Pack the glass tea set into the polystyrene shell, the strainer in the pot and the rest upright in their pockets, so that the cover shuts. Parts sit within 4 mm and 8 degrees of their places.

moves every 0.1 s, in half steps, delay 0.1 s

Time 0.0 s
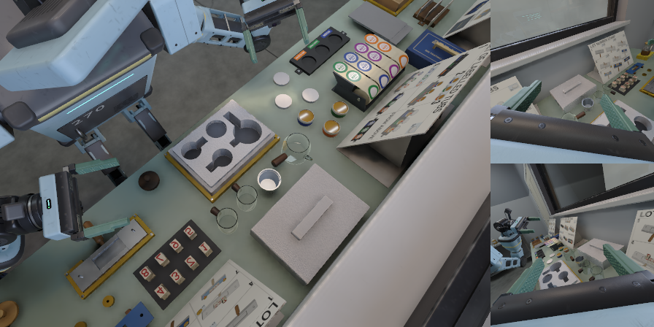C564 R441634298595506530529510405110e339689274 L520625376522529407407537490110e509680455

hold
B500501499
B498504497
B496508494
B495512491
B494516488
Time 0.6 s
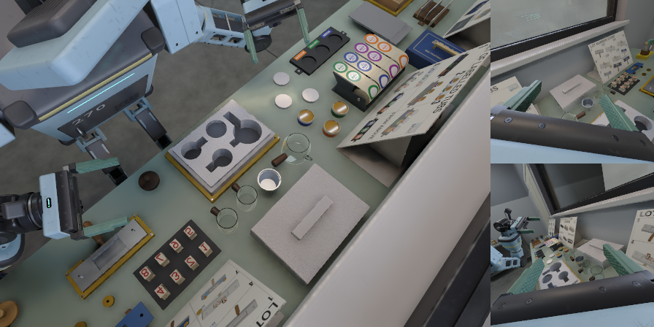C564 R441634299596506529528510405110e338689276 L520625376521529407407537491110e510680455

B492519485
B491522482
B489525479
B488528477
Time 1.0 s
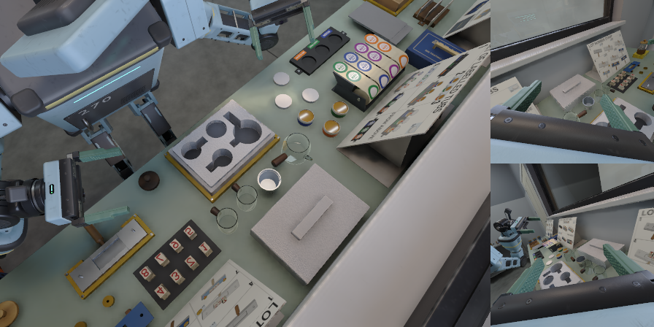C564 R441634305597506525524510403110e337689286 L523624378517529406407537495110e517680458

B488531475
B487534474
B486535472
B485536471
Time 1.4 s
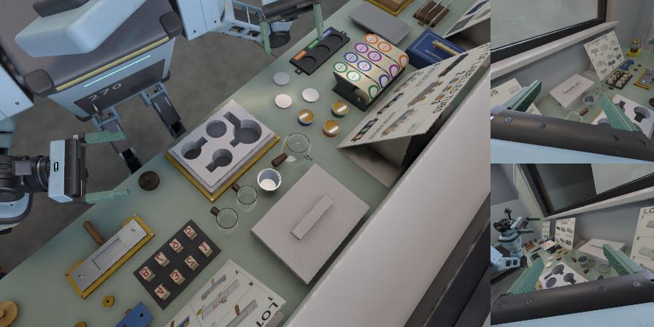C564 R441634314598506517517510402110e336689303 L529625381509529405407537502110e528680461

B485537470
B485539470
B485539469
B484539469
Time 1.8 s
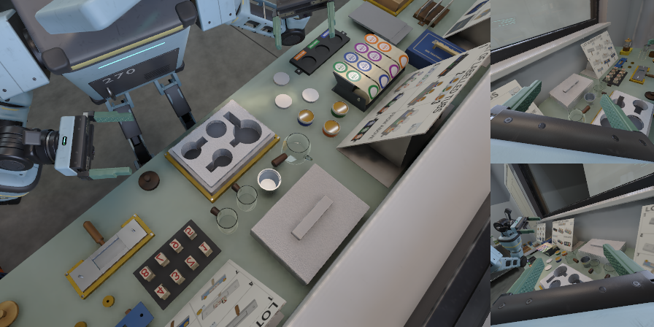C564 R442634325599506508508510401110e336689324 L535624384501529404408537510110e542680464

B484538470
B485537471
B486535472
B487534473
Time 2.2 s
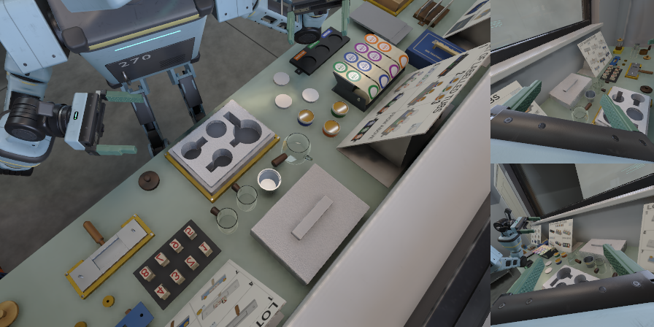C564 R444634337600506499498510400110e339689345 L542624387492529405409537519110e556680465

B487532474
B488530476
B489527479
B490524481
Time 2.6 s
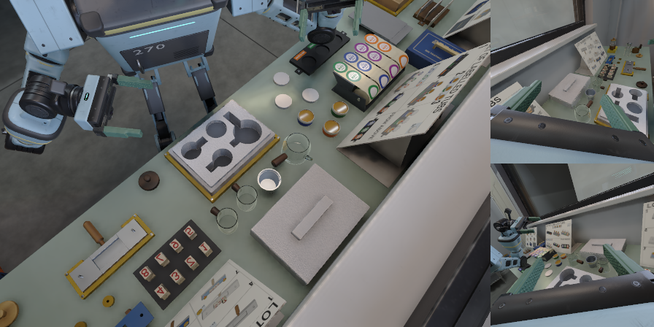C564 R446634346599506491490510401110e342689363 L549625388484529406411537526110e568680465

B492520484
B493517486
B494513489
B496509492
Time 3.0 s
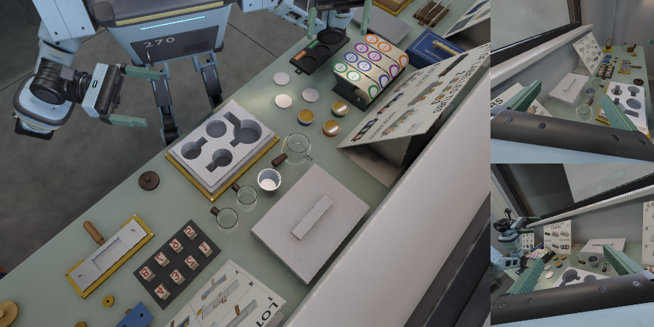C564 R449634352599506486485510402110e345689374 L553625389479529407412537531110e576680465

B498506496
hold
hold
hold
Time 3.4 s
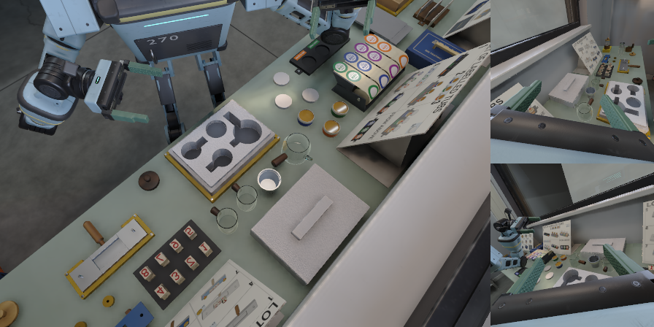C564 R449634354599506484484510402110e347689378 L554625389478529407413537532110e579680465

hold
hold
hold
R499496499502500504500 L498500496503500503500
R497488497503498511500 L497502489507500507500
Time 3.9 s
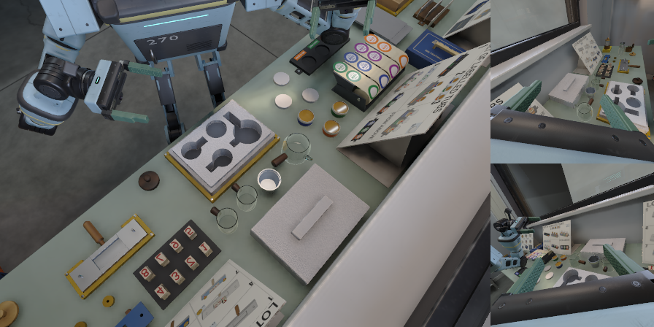C564 R449634354599506484484510402110e347689377 L554625389478529407413537532110e579680465

R498478493506496520500 L495502479512502514500
R497472492510494528500 L493502469516502521500
R494466492510494531500 L490504464521502525500
R493464490511494532500 L488504462522502526500
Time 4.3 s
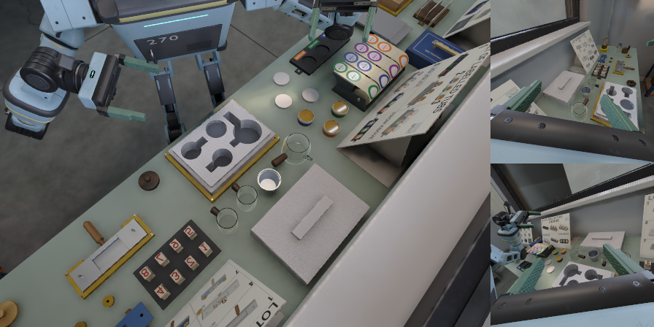C564 R449630353597521488485512402110e347678367 L553625384474535410410525536110e582674465

R487460491513496536500 L487504464525502526500
R483460489513498539500 L486506465525502526500
R480466490510502536500 L486506468525500523500
R480476490510506534500 L485508470524498522500
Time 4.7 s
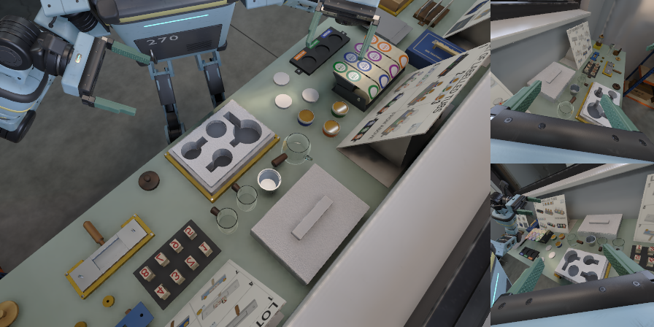C564 R446622351588547494484518403110e351658355 L550626376465545418408500540110e588661466

R480480490510508531500 L482510472524498522500
R481484491510510528500 L483512474524496522496
R484498491508516524500 L486516477523494519500e507456487
R488512492506522520500 L485520481522494517500e502504459
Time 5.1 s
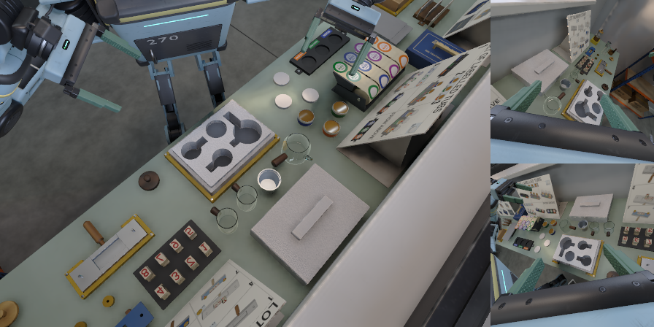C564 R442617349575566494474520406110e354642350 L546628370458554427409478536108e591644468

R490518491505524518500 L481522480522492517500
R491532492506528517500 L478530477526488519500
R495560493508538512500 L471544473532478521500
R490582488506544514500 L467554467538468521497
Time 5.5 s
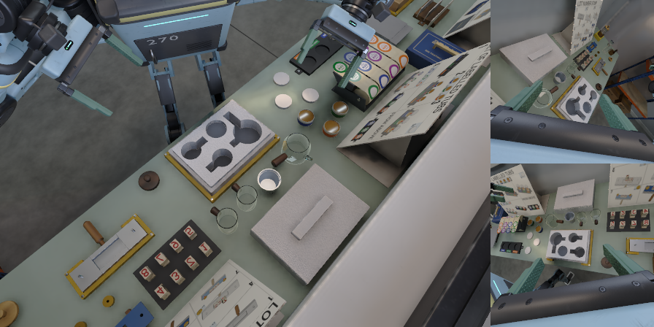C564 R439621347562577485454520414110e354637349 L542633365455561435412460524106e592647457

R473582476502546524500e474494511 L469554463542464519500
R465572473501542528500e472470513 L476552461543460512500
R468556479501534525500e482472508 L487556464541460502500
R472548486501530520500e489476506 L497564470536460493497
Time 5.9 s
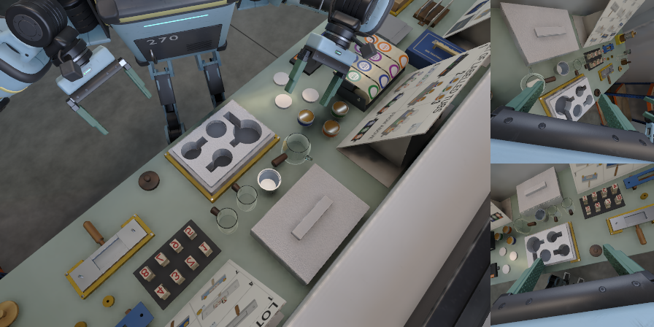C564 R435638342542585469425513435110e349636352 L535645357462574444416447486103e589651441

R476546491499530518500e493474505 L506576479535460483500
R479540494499526516500e492480503 L515582487531460475500
R487528496499518510500e499484501 L520582494526460469500
R493516499500510506500e500492500 L520576499521462468500e486492465
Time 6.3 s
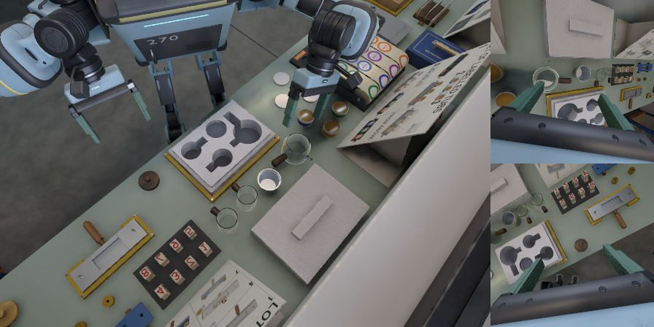C564 R429648340522590462412502453110e347631353 L536661352487590458422465449100e584652427

R497506500e500496500 L520566505520466469500e490478469
L519554509516470471500e492476473
R500500500 L513546509512474475500e492480476
L509540508508482483500e494484483
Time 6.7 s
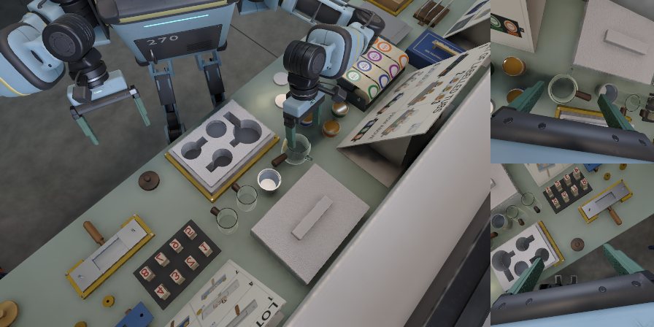C564 R428650340518591462410500457110e347630353 L540676353519594472433491426100e582649421

L506534505505490491500e498484493
L501524501e500486497
L500512500500498500500
hold
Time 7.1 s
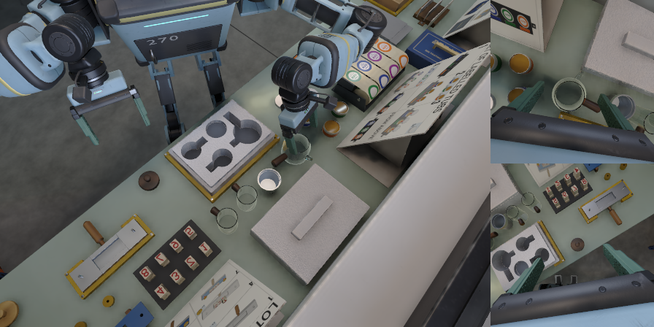C564 R428651340518591462410500457110e347630353 L542683354529593478440500420100e581645419

L500500500
hold
L499508501500502500496
L496524504
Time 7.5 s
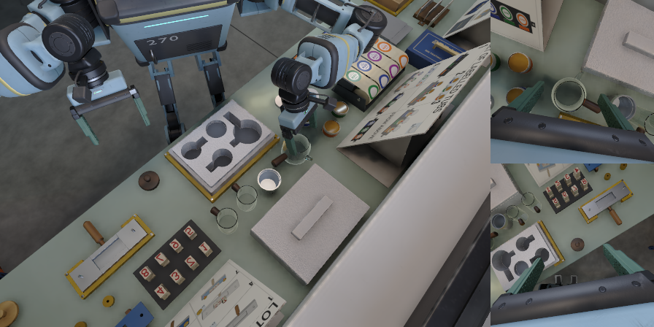C564 R428651340518591462410500457110e347630353 L542684354529593478441500420100e581645419

L493536507500500500490
L496536504
L499526501
L500512500
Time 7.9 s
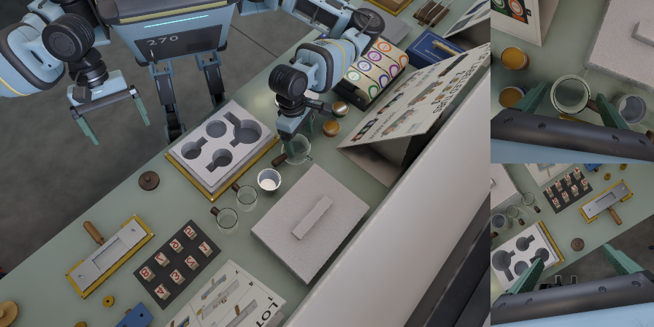C564 R428651340518591462410500457110e347630353 L541691355529593478440500420090e581648419

hold
hold
L499500501500500500471
hold
L500500500
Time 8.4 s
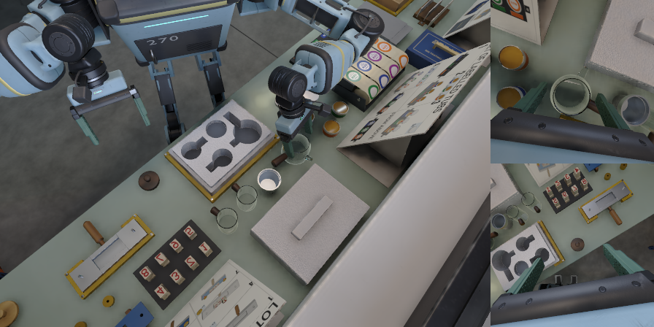C564 R428651340518591462410500457110e347630353 L540691355529593478440500420083e581649420

hold
hold
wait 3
L500492500
L500480500
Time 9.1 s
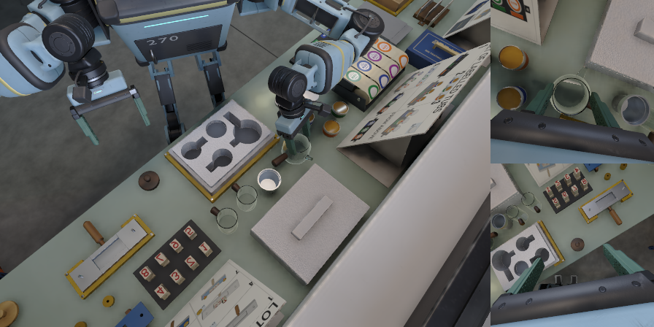C564 R428651340518591462410500457110e347630353 L541691355529593478440500420067e581649420

L499460499
L499444499e501462493
L497430500500502500500e504438496
L496426502500506500500e503432497
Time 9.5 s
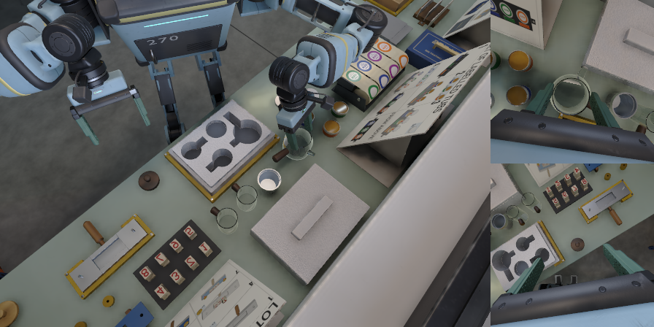C564 R429650340518591462410500457110e347630353 L540682355529593478440500420067e581645419

L486436503500514500500e503448500
L476452505500526500500
L464472507500540500500
L454486509500550500500
